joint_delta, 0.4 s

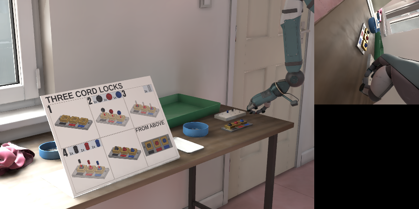R joints 12 46 142 -59 -46, 462 -98 24, 26 -50 -83, 92 40 5, 0, tips 18 35 107, 19 54 108, 6 43 71. Torso joints 605. Base. Camera 551 1752 563, 18 -95 -27, -98 -18 0

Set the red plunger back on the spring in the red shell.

R476415465698782501t500501499i500498499m500500500 B500500500
